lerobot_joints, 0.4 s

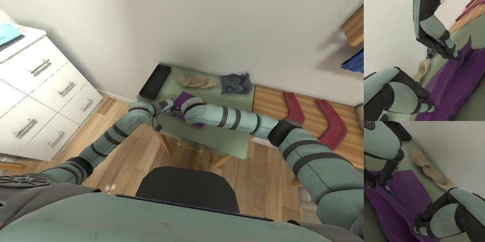R joints 60 23 -66 107 60 -121 131, 451 12 824, 0 4 -100, 99 -12 0, 0, tips 12 35 105, 18 40 105, 4 39 106. L joints 17 33 -27 118 43 -59 23, 466 106 816, 28 -21 -94, -75 56 -35, 0, tips 12 -35 106, 17 -45 106, 3 -43 106. Torso joints 228. Base. Camera 137 11 1333, 46 8 -88, 13 -99 -2
{"right_j1.pos": 59.7, "right_j2.pos": 22.5, "right_j3.pos": -66.4, "right_j4.pos": 106.9, "right_j5.pos": 59.7, "right_j6.pos": -120.5, "right_j7.pos": 131.2, "right_grip.pos": 0, "right_thumb_x.pos": 12.4, "right_thumb_y.pos": 34.8, "right_thumb_z.pos": 104.9, "right_index_x.pos": 18.3, "right_index_y.pos": 40.4, "right_index_z.pos": 105.0, "right_middle_x.pos": 4.2, "right_middle_y.pos": 38.9, "right_middle_z.pos": 106.1, "left_j1.pos": 16.9, "left_j2.pos": 32.6, "left_j3.pos": -26.5, "left_j4.pos": 118.5, "left_j5.pos": 43.2, "left_j6.pos": -58.6, "left_j7.pos": 23.4, "left_grip.pos": 0, "left_thumb_x.pos": 11.7, "left_thumb_y.pos": -35.1, "left_thumb_z.pos": 105.6, "left_index_x.pos": 16.8, "left_index_y.pos": -44.9, "left_index_z.pos": 106.2, "left_middle_x.pos": 3.2, "left_middle_y.pos": -42.9, "left_middle_z.pos": 106.4, "t1.pos": 227.9, "forward.pos": 0.0, "left.pos": 0.0, "turn_left.pos": 0.0}

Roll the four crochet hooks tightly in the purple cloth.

{"right_j1.pos": 58.7, "right_j2.pos": 23.8, "right_j3.pos": -64.5, "right_j4.pos": 108.0, "right_j5.pos": 60.3, "right_j6.pos": -117.7, "right_j7.pos": 131.2, "right_grip.pos": 0, "right_thumb_x.pos": 13.5, "right_thumb_y.pos": 48.4, "right_thumb_z.pos": 99.8, "right_index_x.pos": 16.5, "right_index_y.pos": 33.4, "right_index_z.pos": 101.4, "right_middle_x.pos": 4.2, "right_middle_y.pos": 33.7, "right_middle_z.pos": 103.2, "left_j1.pos": 28.0, "left_j2.pos": 35.2, "left_j3.pos": -28.0, "left_j4.pos": 113.5, "left_j5.pos": 61.5, "left_j6.pos": -74.0, "left_j7.pos": 29.5, "left_grip.pos": 0, "left_thumb_x.pos": 14.4, "left_thumb_y.pos": -51.5, "left_thumb_z.pos": 100.0, "left_index_x.pos": 16.4, "left_index_y.pos": -32.1, "left_index_z.pos": 101.1, "left_middle_x.pos": 3.9, "left_middle_y.pos": -35.9, "left_middle_z.pos": 102.7, "t1.pos": 227.8, "forward.pos": 0.0, "left.pos": 0.0, "turn_left.pos": 0.0}
